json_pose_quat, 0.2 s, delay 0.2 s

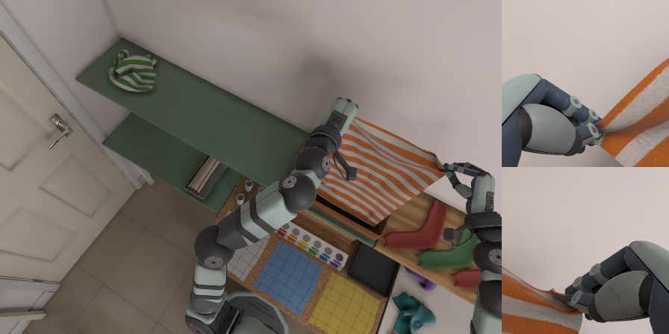R 622 -113 858, 57 67 -48, 65 -1 76, 0, tips 13 37 104, 18 41 105, 3 39 105, -10 38 102. L 626 153 876, 75 0 -66, -66 0 -75, 0, tips 12 -39 103, 19 -42 105, 3 -37 104, -11 -38 102. Base. Camera 138 175 1431, 39 16 -91, 50 -86 6
{"right": {"position": [0.622, -0.113, 0.858], "rotation": [0.048, 0.497, 0.702, 0.507], "gripper": 0.000, "thumb": [0.013, 0.037, 0.104], "index": [0.018, 0.041, 0.105], "middle": [0.003, 0.039, 0.105], "ring": [-0.010, 0.038, 0.102]}, "left": {"position": [0.626, 0.153, 0.876], "rotation": [0.292, -0.644, 0.644, -0.291], "gripper": 0.000, "thumb": [0.012, -0.039, 0.103], "index": [0.019, -0.042, 0.105], "middle": [0.003, -0.037, 0.104], "ring": [-0.011, -0.038, 0.102]}, "base": [0.000, 0.000, 0.000]}

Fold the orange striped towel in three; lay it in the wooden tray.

{"right": {"position": [0.650, -0.114, 0.841], "rotation": [0.043, 0.500, 0.702, 0.505], "thumb": [0.017, 0.066, 0.087], "index": [0.015, 0.021, 0.094], "middle": [0.004, 0.030, 0.099]}, "left": {"position": [0.654, 0.152, 0.858], "rotation": [0.288, -0.646, 0.644, -0.290], "thumb": [0.017, -0.065, 0.088], "index": [0.015, -0.021, 0.095], "middle": [0.005, -0.030, 0.100], "ring": [-0.011, -0.039, 0.102]}}
